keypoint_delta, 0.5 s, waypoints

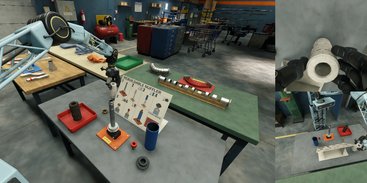R -190 563 952, -1 100 -1, 38 1 92, 53, tips 0 -35 175, 30 28 176, 0 40 179, -30 27 177. Base. Camera 702, 2 54 84, 100 -4 0

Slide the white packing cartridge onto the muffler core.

R495366425537500511463499490t500513497i500498500m500484497r500498500 B500500500
